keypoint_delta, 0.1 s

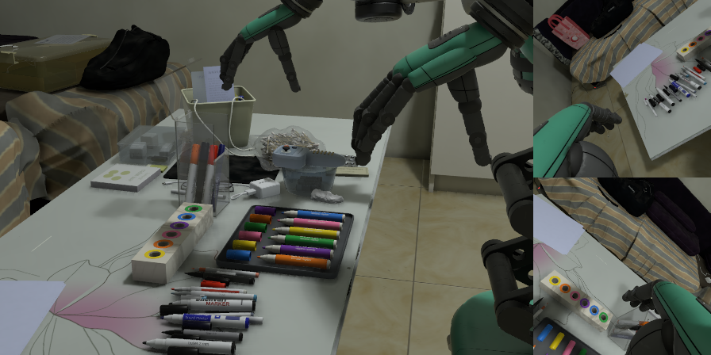R -10 263 1165, 0 100 0, -98 0 18, 96, tips 15 -12 123, 21 106 124, 4 106 125, -13 107 122, -28 104 102. L 159 223 679, 0 100 0, 98 0 -18, 96, tips 15 12 123, 21 -106 124, 4 -106 125, -13 -107 122, -28 -104 102. Base. Camera 1016, 0 35 94, 100 0 0

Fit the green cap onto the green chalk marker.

R501499502500501500500501500 L501498502500501500500501500 B508527517
